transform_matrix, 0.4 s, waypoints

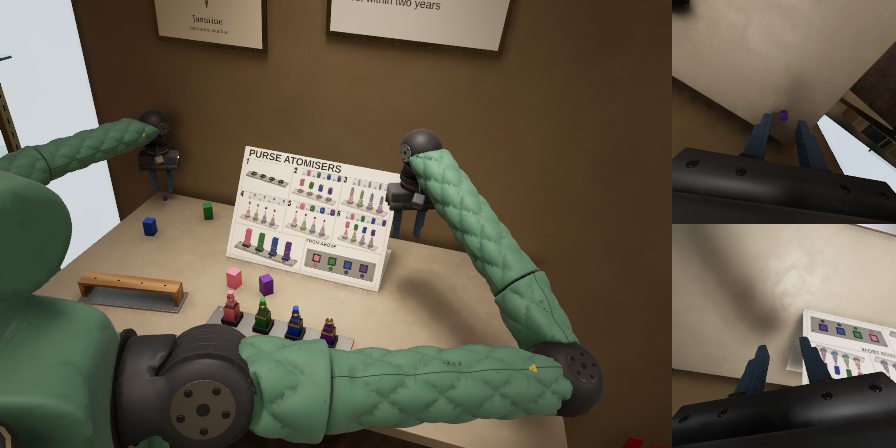R 529 -665 1032, 0 0 -100, 0 100 0, 40. L 1022 -36 893, 0 0 -100, 1 100 0, 32. Base. Camera -342 -317 1638, 82 -17 -54, -16 -99 6
right matrix: -1.000 0.001 0.002 0.529 0.001 1.000 0.001 -0.665 -0.002 0.001 -1.000 1.032; gripper: 0.040
left matrix: -1.000 0.012 -0.003 1.022 0.012 1.000 0.002 -0.036 0.003 0.002 -1.000 0.893; gripper: 0.032
base: 0.000 0.000 0.000

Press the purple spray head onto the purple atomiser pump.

right matrix: -1.000 0.006 -0.005 0.529 0.006 1.000 0.001 -0.665 0.005 0.001 -1.000 1.032
left matrix: -1.000 0.017 -0.002 1.022 0.017 1.000 0.004 -0.037 0.002 0.004 -1.000 0.882
base: 0.000 -0.001 0.000
